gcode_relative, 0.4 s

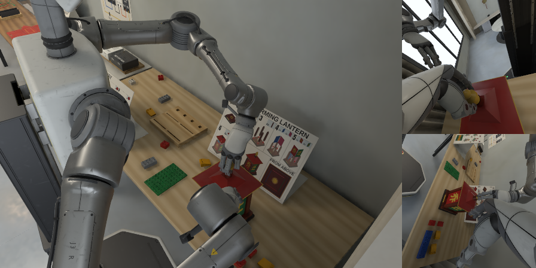R 290 -431 333, 42 -31 -85, 37 92 -15, 104, tips 9 -10 133, 25 112 135, 7 113 135, -11 113 131. L 422 -221 277, 1 0 -100, 85 53 1, 27, tips 15 -28 134, 26 -72 135, 7 -69 134, -10 -44 67. Base. Camera -26 -752 1031, 40 63 -67, 85 -53 1

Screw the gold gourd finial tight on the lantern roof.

T1 G91 G1 X-0.4 Y-1.0 Z-0.3
T2 G91 G1 X-0.7 Y-0.5 Z0.3 A-0.2 B0.3 C-43.8 S10.8
T2 M100 (thumb) 0.2 -3.4 -1.1
T2 M100 (index) -0.6 3.2 -1.1
T2 M100 (middle) -0.5 2.3 -1.1
T2 M100 (ring) 0.0 -0.5 -2.8
